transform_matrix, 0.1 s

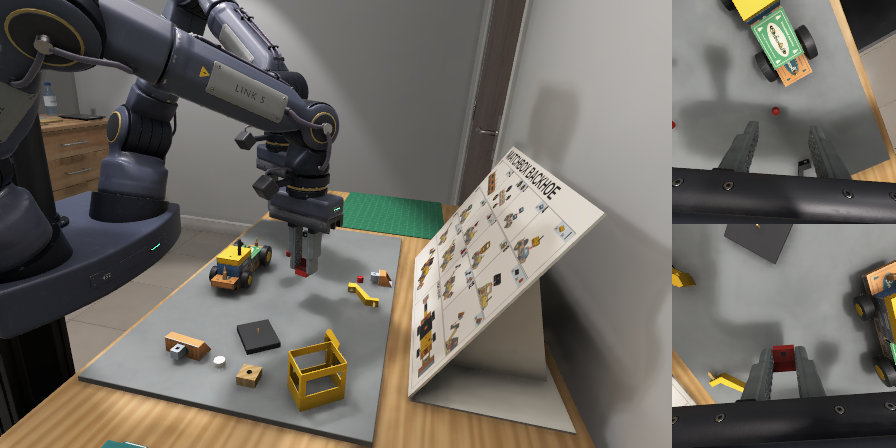R 530 -46 76, 1 -1 -100, -94 35 -1, 22. L 438 105 113, 0 3 -100, -82 57 2, 51. Base. Camera 686 -623 369, -17 92 -35, 98 21 7
right matrix: -0.348 -0.938 0.007 0.530 -0.938 0.348 -0.006 -0.046 0.003 -0.008 -1.000 0.076; gripper: 0.022
left matrix: -0.567 -0.823 -0.002 0.438 -0.823 0.567 0.025 0.105 -0.020 0.016 -1.000 0.113; gripper: 0.051
base: 0.000 0.000 0.000

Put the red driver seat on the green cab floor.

right matrix: -0.213 -0.977 0.005 0.478 -0.977 0.213 0.000 -0.013 -0.001 -0.005 -1.000 0.087; gripper: 0.018
left matrix: -0.833 -0.553 0.002 0.462 -0.553 0.833 0.018 0.162 -0.011 0.014 -1.000 0.120
